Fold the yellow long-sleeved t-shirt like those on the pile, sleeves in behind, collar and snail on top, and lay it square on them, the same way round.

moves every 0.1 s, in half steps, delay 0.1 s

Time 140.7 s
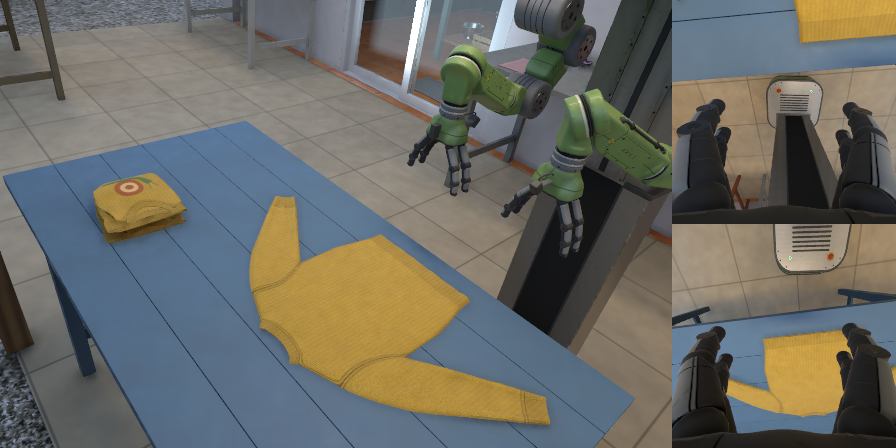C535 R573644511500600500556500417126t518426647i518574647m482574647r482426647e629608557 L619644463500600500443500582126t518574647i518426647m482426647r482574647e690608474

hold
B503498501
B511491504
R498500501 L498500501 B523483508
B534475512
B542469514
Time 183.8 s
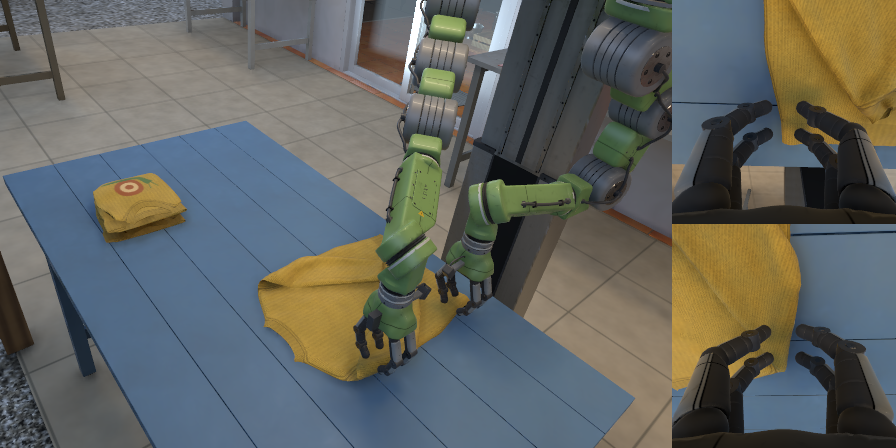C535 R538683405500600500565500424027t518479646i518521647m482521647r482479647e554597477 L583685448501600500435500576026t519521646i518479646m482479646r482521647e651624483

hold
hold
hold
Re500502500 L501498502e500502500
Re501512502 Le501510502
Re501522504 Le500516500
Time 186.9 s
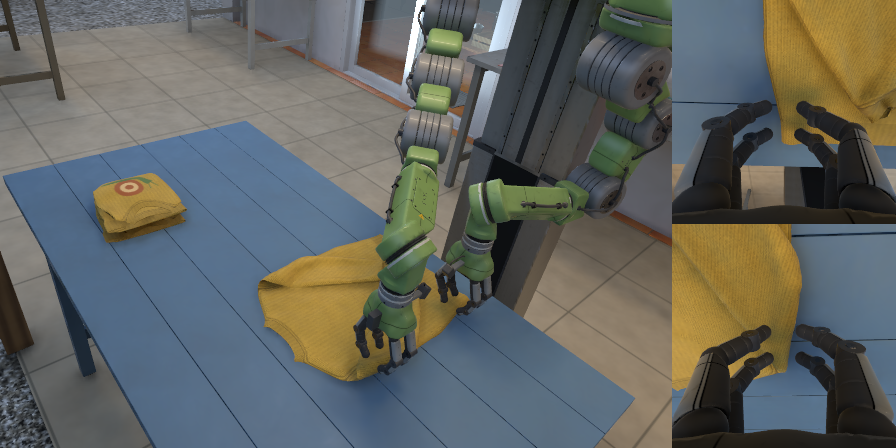C535 R538683405500600500565500424027t518479646i518521647m482521647r482479647e554606479 L583685448501600500435500576026t519521647i518479646m482479646r482521647e651630483

R503516501 L503512503
R503518501 L503514503
R501518502 L503514503
R501516502 L503512503499500503500
R501510502 L503508501
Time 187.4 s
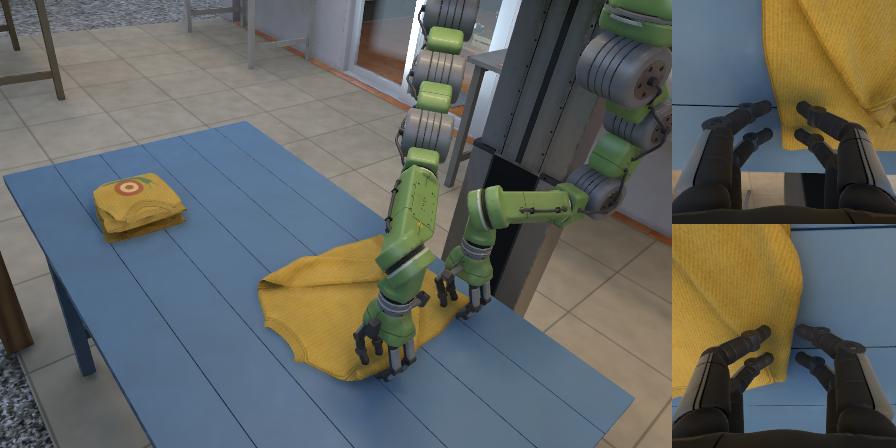C535 R539688405500600500565500424027t518479646i518521647m482521647r482479647e554604477 L584689448500600500435500576026t519521647i518479646m482479646r482521647e652631484

L501504502
R501500504
hold
hold
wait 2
L501502502
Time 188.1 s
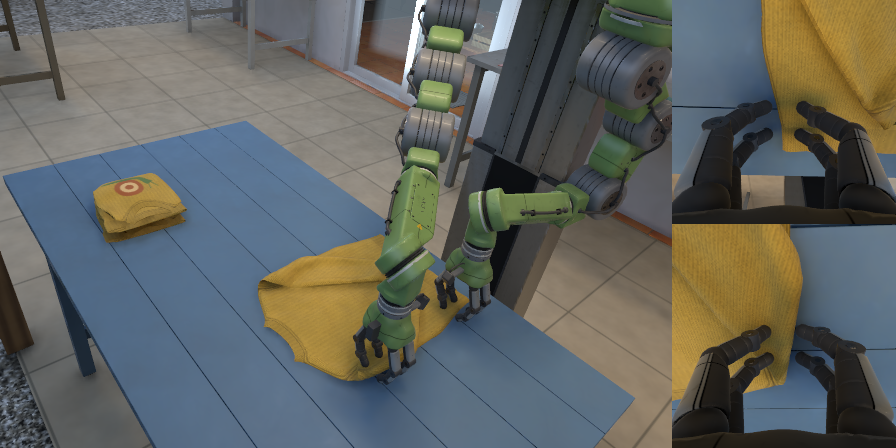C535 R539689405500600500565500424027t518479646i518521647m482521647r482479647e554604477 L584689448500600500435500576026t519521646i518479646m482479646r482521647e652631484

R501502502 L501504502
Rr500499499 L501506502
Rt500501501 L501506502
R500502504 L501506502
Rr500499500 Lt500501500
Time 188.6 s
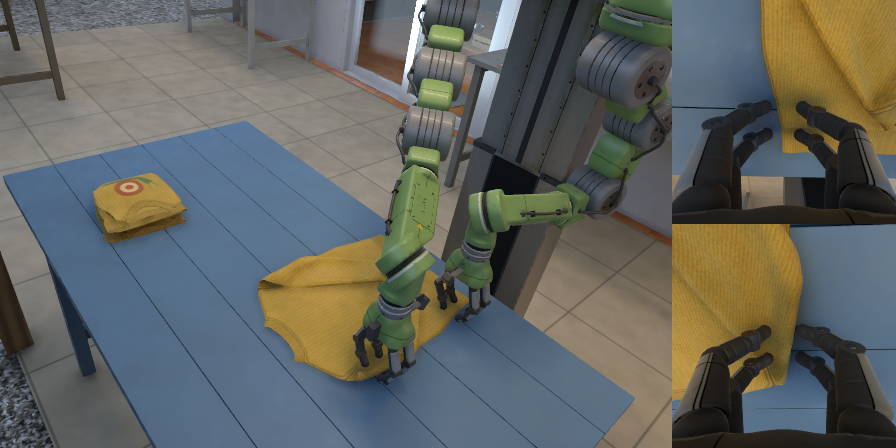C535 R539689405499600500565500424026t518479647i518521647m482521647r482479646e554603477 L584690448499600500435499576025t519520646i518479646m482479646r482520646e652631484

R501504504r500499501
Lt500502501
hold
Rt500499500 L501506502r500502501
Rt500499499
Rt500502499i500499500 Lt500501500r500501501
R500504504t500506499i500494499m500494499r500505499 L501506502t500495499i500509498m500508498r500493498
R498504505t500512497i500485495m500486495r500514496 L500506504t500488496i500519493m500518494r500483494
R498504507t500519492i500474488m500473488r500526489 L498504505t500479491i500530486m500529486r500471487
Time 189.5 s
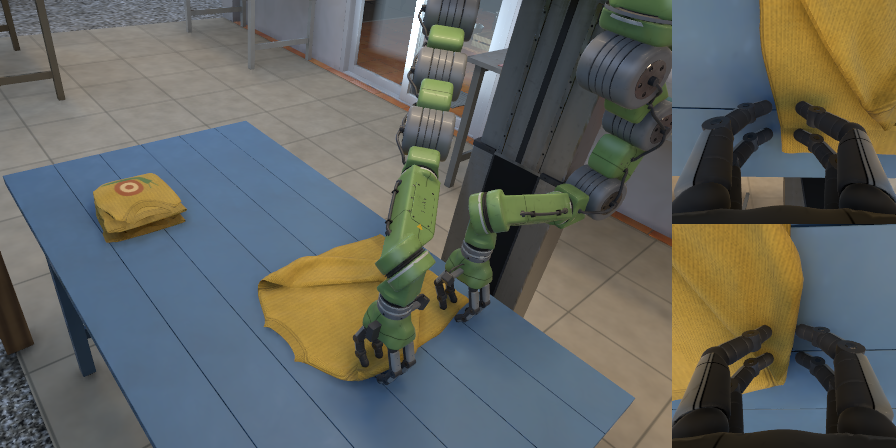C535 R538689405499600500565501424021t518482646i518519646m482519646r482481646e554604477 L584690448499600500435499576020t518518646i518482646m482482646r482518645e652631484

R498502507t500525487i500466480m500466481r500534481 L500504504t500475488i500533481m500533481r500466481
R498500505t500518491i500476487m500476487r500524487 L500502504t500482492i500523488m500524487r500475487
R498500505t500516493i500478489m500478489r500522489 L498502507t500484493i500521489m500521489r500479489
R498502507 L498504507i500521489r500479490
R498504507t500521489i500471483m500472484r500529483 L498504507t500482490i500526485m500527484r500475486
